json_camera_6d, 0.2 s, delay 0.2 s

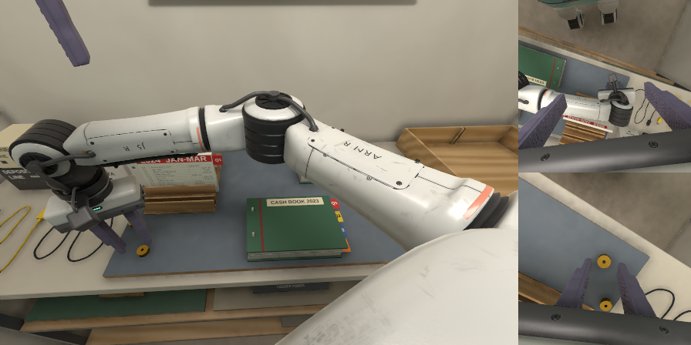R -278 155 452, 0 72 69, -90 29 -31, 42. L -202 -73 130, 0 73 69, -87 34 -36, 128. Base. Head -30 43. Camera 493, 0 -73 -69
{"right": {"position": [-0.278, 0.155, 0.452], "rotation": [0.427, 0.623, -0.656, -0.904, 0.294, -0.310], "gripper": 0.042}, "left": {"position": [-0.202, -0.073, 0.130], "rotation": [0.497, 0.597, -0.630, -0.867, 0.343, -0.360], "gripper": 0.128}, "base": [0.000, 0.000, 0.000], "head": [-0.520, 0.758]}

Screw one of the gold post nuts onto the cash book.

{"right": {"position": [-0.276, 0.153, 0.450], "rotation": [0.426, 0.622, -0.657, -0.905, 0.293, -0.309], "gripper": 0.042}, "left": {"position": [-0.203, -0.073, 0.130], "rotation": [0.498, 0.596, -0.630, -0.867, 0.344, -0.360], "gripper": 0.128}, "base": [0.000, 0.000, 0.000], "head": [-0.518, 0.757]}
